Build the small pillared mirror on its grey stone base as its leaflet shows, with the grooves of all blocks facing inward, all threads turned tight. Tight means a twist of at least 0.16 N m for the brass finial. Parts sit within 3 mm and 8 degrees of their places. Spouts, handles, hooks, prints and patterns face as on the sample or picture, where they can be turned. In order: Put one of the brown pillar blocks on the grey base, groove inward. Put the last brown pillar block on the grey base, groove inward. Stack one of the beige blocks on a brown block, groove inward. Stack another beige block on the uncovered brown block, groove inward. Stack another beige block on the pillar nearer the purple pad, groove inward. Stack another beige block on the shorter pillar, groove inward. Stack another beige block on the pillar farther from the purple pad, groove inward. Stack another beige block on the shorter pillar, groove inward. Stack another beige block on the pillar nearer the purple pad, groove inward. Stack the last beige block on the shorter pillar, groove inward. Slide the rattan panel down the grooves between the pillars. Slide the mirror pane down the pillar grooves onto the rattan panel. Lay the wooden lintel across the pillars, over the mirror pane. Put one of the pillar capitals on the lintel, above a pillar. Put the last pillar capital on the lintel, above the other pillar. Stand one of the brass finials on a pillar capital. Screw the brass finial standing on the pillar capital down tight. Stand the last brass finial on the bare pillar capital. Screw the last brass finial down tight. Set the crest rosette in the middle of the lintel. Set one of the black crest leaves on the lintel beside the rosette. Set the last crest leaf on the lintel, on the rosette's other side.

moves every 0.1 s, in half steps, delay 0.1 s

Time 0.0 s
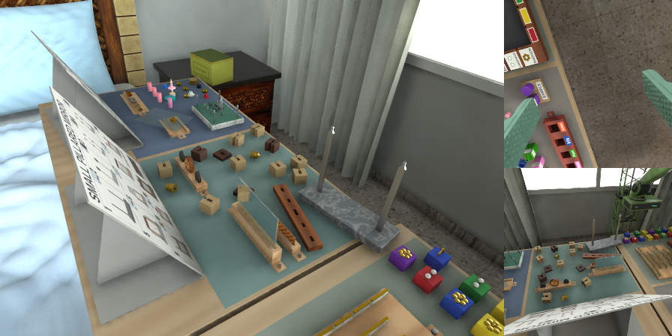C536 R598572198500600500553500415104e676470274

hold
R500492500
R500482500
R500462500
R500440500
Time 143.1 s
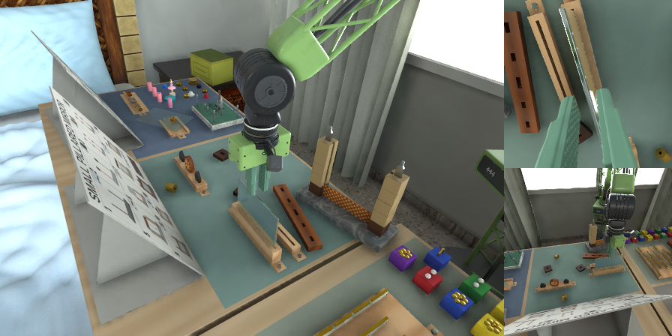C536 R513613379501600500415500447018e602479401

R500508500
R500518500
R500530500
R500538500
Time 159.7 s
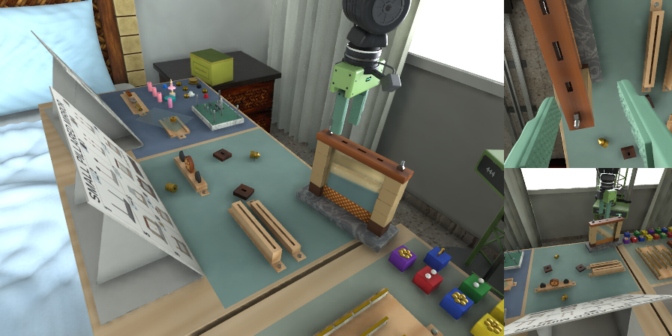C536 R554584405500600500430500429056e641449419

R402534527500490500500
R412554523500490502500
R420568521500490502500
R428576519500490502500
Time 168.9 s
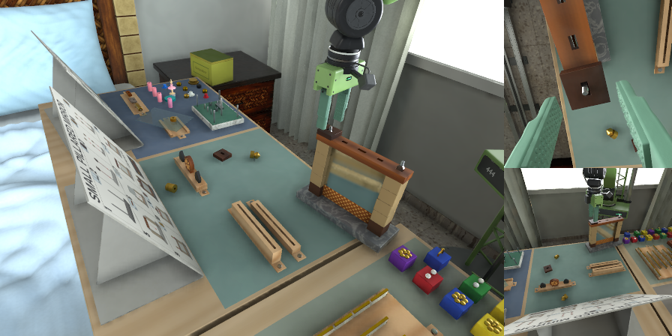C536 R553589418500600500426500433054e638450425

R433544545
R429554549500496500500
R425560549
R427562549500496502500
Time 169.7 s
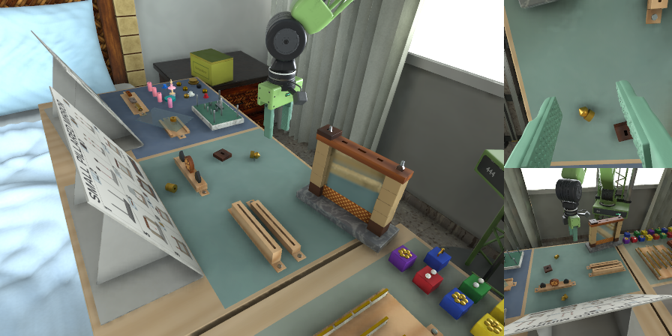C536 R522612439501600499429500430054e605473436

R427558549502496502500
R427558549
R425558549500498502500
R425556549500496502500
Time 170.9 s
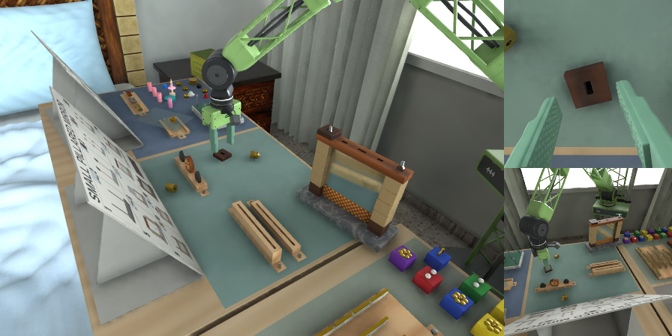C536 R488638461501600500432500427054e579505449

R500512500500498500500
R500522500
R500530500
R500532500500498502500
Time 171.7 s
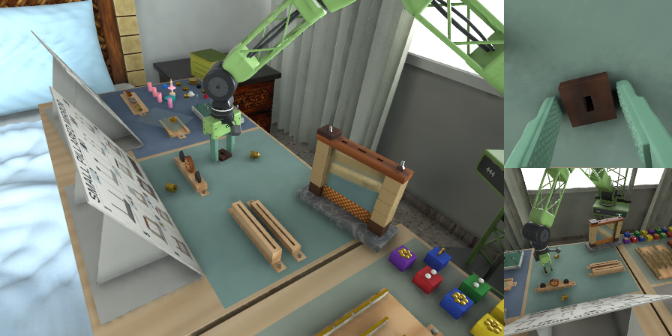C536 R488646461500600500433500426054e577509450

hold
hold
R500500500500500500460
R500500500500500500460
R500500500500500500460
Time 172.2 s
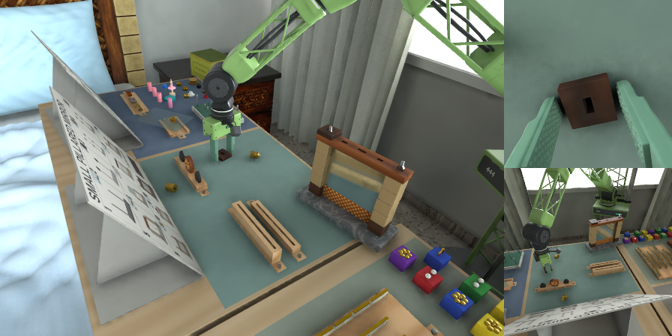C536 R488646461500600500433500426049e576509450

R500500500500500500460
R500500500500500500490
R500500500500500500490
R500500500500500500490
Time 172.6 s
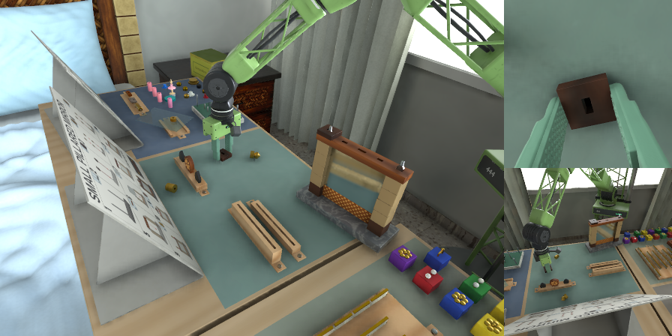C536 R488646461500600500433500426040e576509450

hold
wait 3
R500486500
R502470498
R510446492
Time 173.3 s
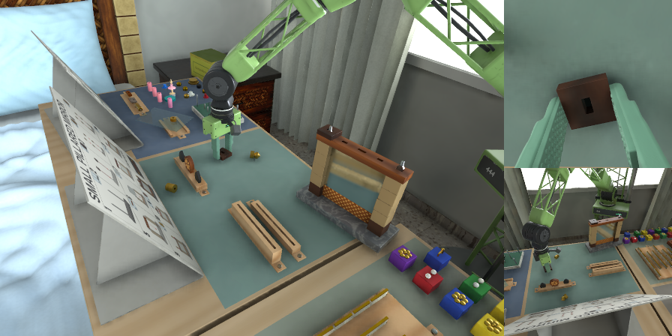C536 R488644461500600500433500426040e577508450

R518430484
R534420474
R548420463500502500500
R555422455
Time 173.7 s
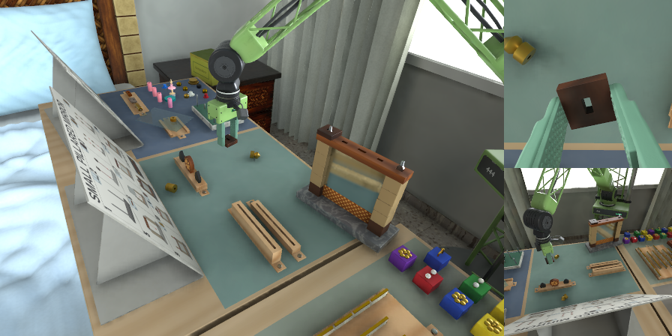C536 R495627456499600500432500426040e587493445

R557426453500502498500
R559428453
R559428453500502498500
R559428451
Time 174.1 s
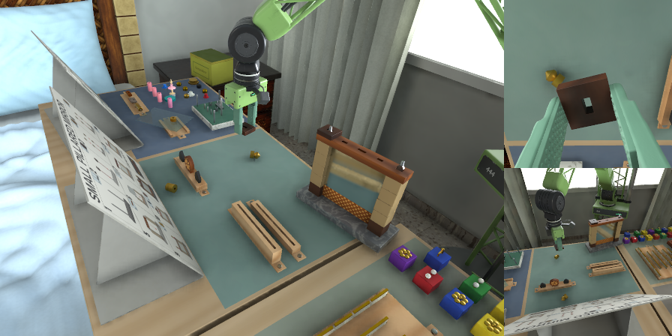C536 R508611445500600500431500427040e601478439

R559430451500502500500
R563432451498504500500
R565436449
R567444447500502498500
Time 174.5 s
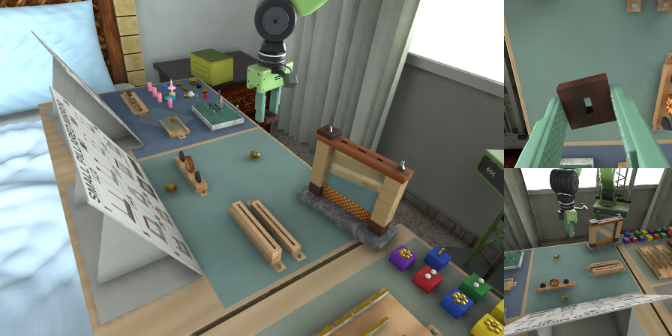C536 R522596434499600500430499429040e616464433

R571450443500502498500
R573456441500502498500
R575462439500502498500
R577474437
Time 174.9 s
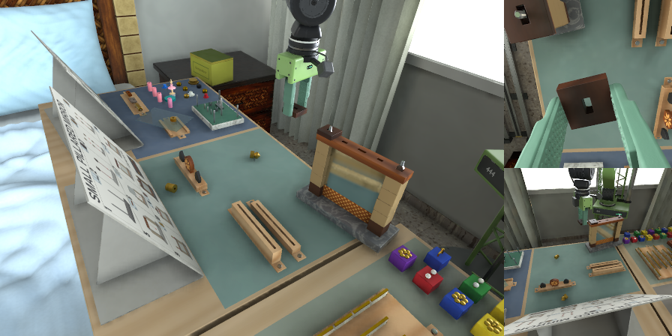C536 R538586421500600500429500430040e631454426

R579482437500502500500
R581494437500504500500
R583502435
R581508435498502498500
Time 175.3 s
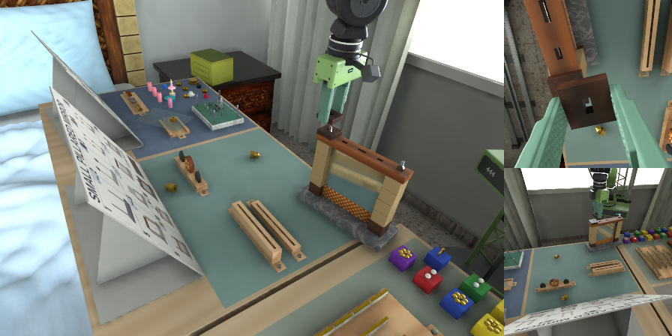C536 R554584409499600501428500431040e642448421

R581510435
R581512435500502500500
R579512435500502500500
R575512441
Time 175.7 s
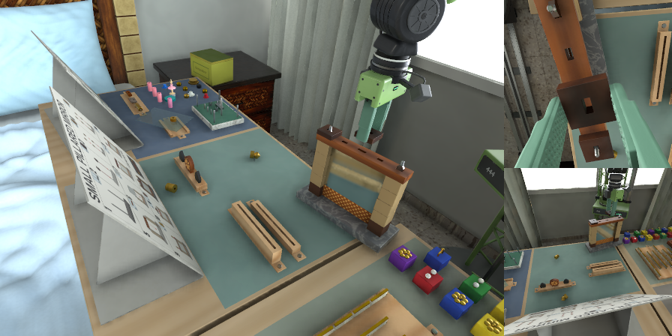C536 R572586394499600501427500432040e652443415

R565510449
R547508461
R528506476
R512502490
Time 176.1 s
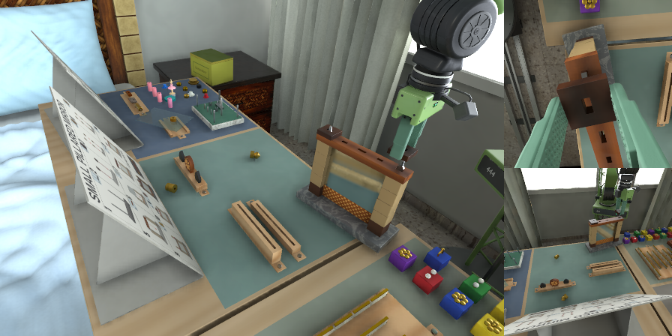C536 R585589384500600500426500432040e660441409

hold
R500500500
hold
R500500500500502500500
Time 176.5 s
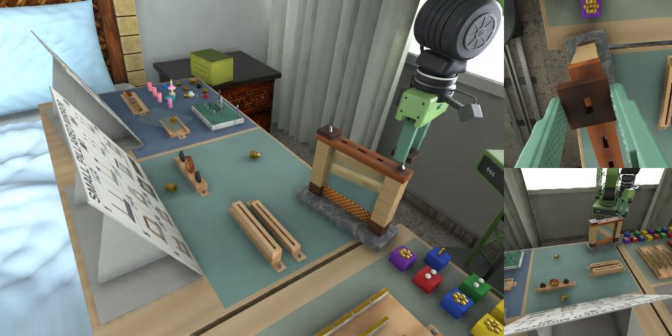C536 R586589384500600500426500432040e660441409

R500504500
R500510500
R500512500
R498512500
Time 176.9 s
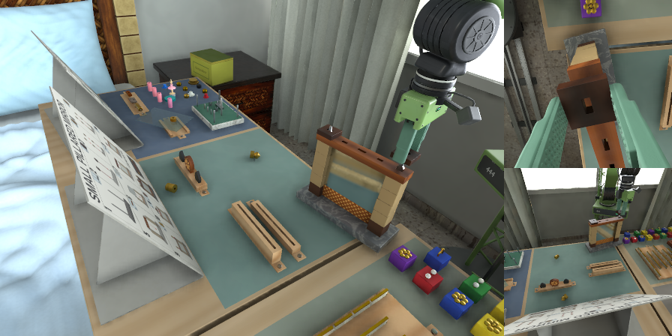C536 R586590384500600500426500433040e659441409

R498512500
R500512500
R500508500
hold
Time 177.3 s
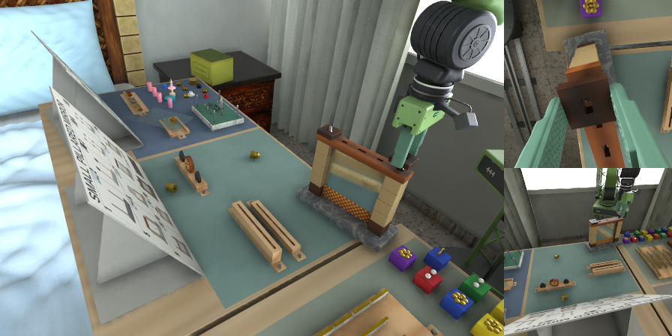C536 R586593384500600500426500433040e657442408

hold
hold
R500510498
R500518498
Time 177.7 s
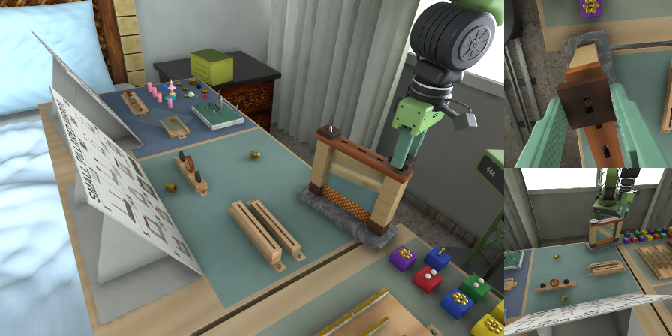C536 R586593384500600500426500433040e657442408

R500520500
R500516500
R500510500
hold
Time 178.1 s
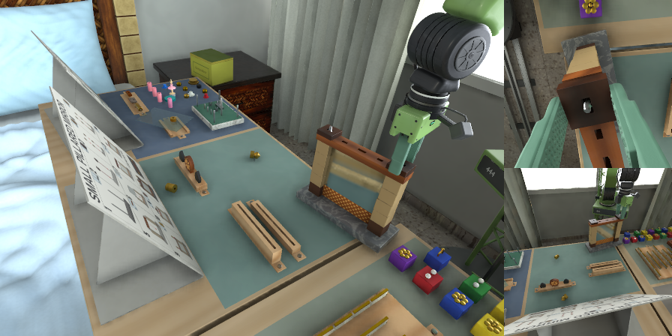C536 R585597383500600500426500433040e654444407

hold
hold
R500502500500500498513
hold
R500500500
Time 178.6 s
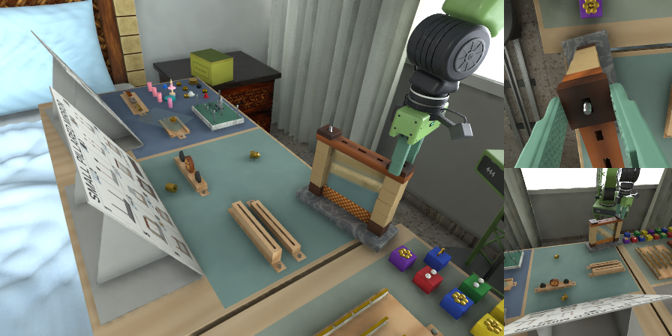C536 R585597383501600500426500433043e654444407

hold
hold
hold
R500486500
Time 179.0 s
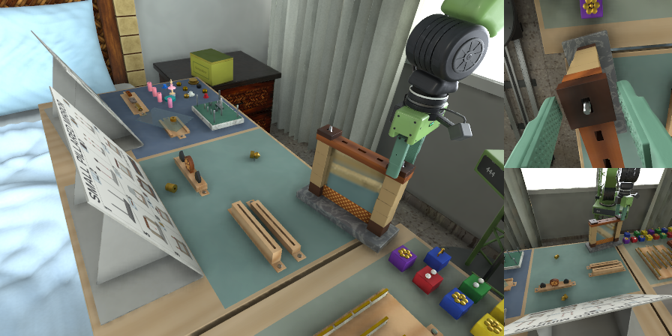C536 R586597383501600500426501433054e654444407

R498472500
R494460500
R480458500
R450476501498498500500
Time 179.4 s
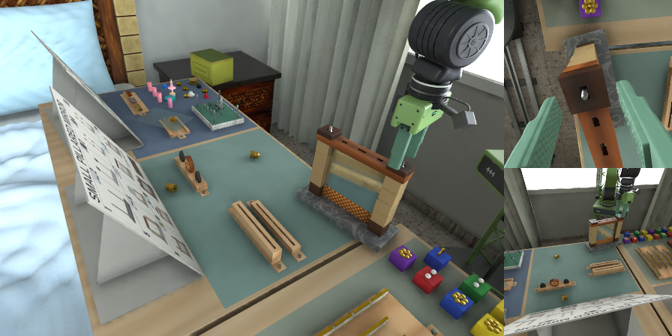C536 R584589384501600500426500433054e658442409

R420504499498496500500
R404526497498494498500
R402534497498492498500
R398540497498490498500
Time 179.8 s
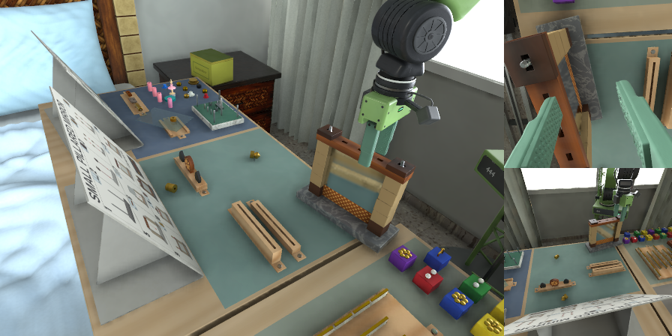C536 R564593383502600498429500430054e643449407

R400540499498490498500
R400538503498492500500
R400540505498492500500
R400542509498490498500
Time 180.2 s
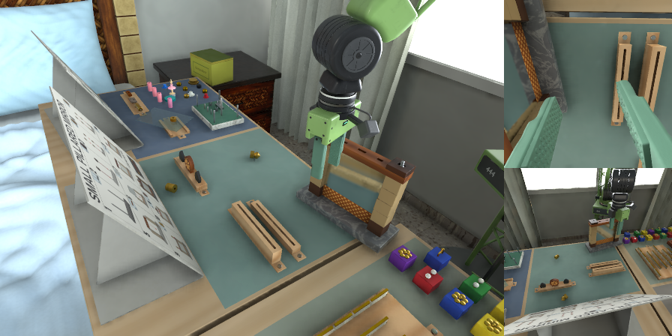C536 R542601383504600497434500425054e623461406

R402540513498490498500
R402540517498490500500
R404542523498490500500
R406542529498492498500
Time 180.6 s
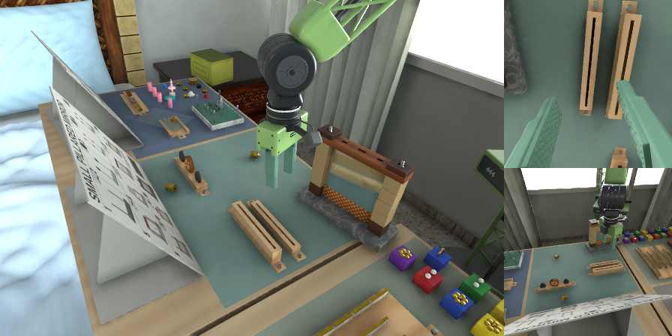C536 R523609387506600496440500420054e610472407

R406542533498492498500
R409540539498490498500
R411540541498490498500
R413540547498490500500
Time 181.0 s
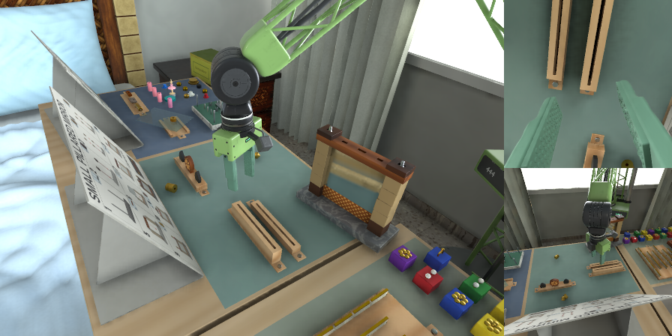C536 R503618394509599495445501416054e593487411

R413540549498490500500
R413538551498492498500
R413540549498492498500
R413538549498490498500
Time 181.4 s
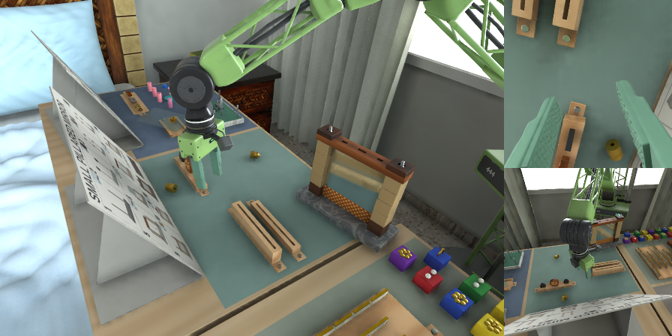C536 R481628407511599494452500412054e575510419

R413536547500490498500
R415534541500494500500
R422526535500496500500
R442516525
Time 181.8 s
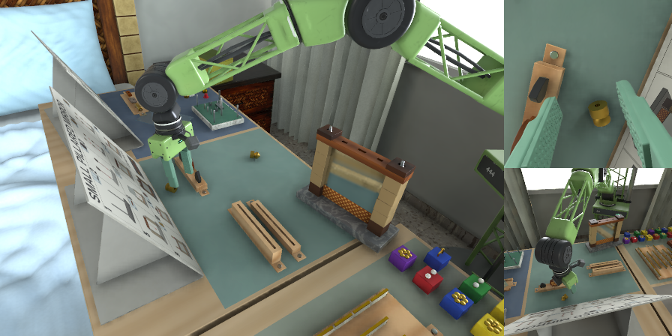C536 R462634416513599494457500410054e563533424

R462512513
R484502504
hold
R500500500
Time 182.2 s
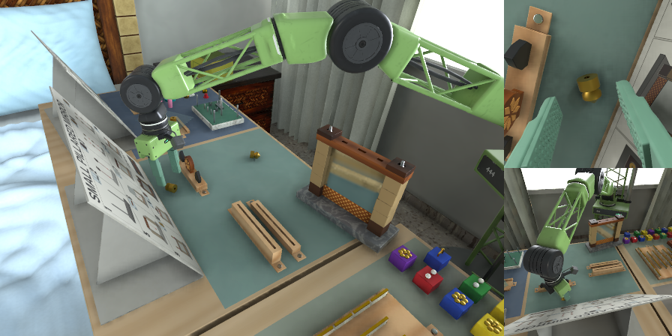C536 R457636418513599494457500410054e560540425

hold
R500502500498500500480
R502506500
R502516498
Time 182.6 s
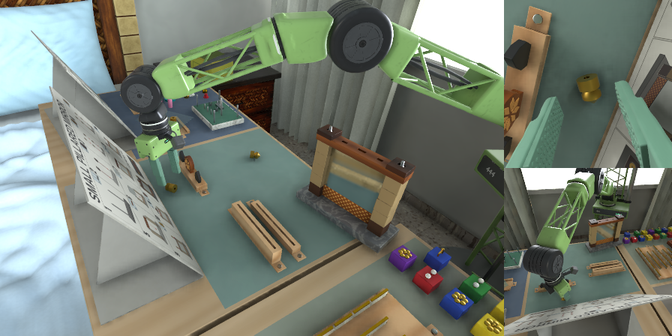C536 R457636418513599493457500410040e560540426

R502530496
R504536498
R504534498
R504524498
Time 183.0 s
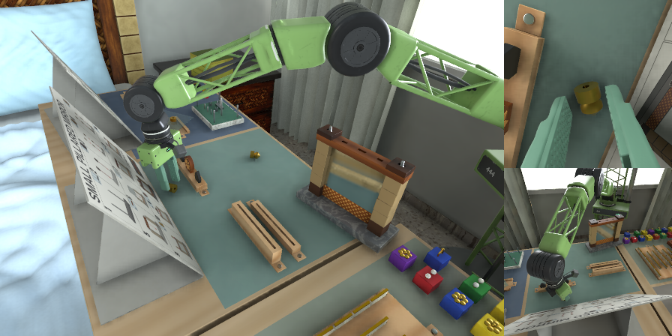C536 R458643417513599493457500410034e559543425

R502520498
R502514500
R500508500
R500502500
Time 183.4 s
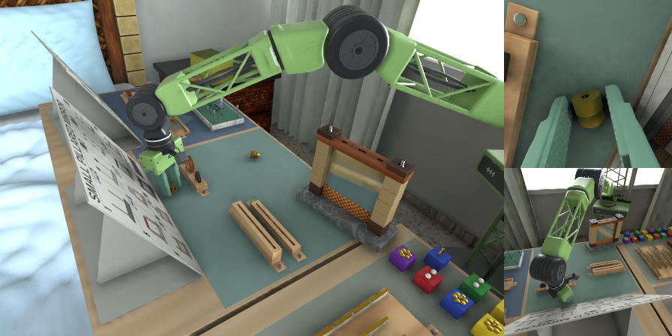C536 R458647417513599493457500410034e559544425

hold
hold
R500500500500500502466
hold
hold
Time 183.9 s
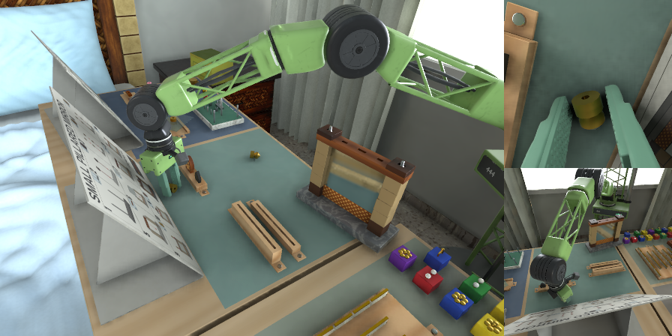C536 R459647417512599493457499410025e559543425

hold
hold
hold
hold
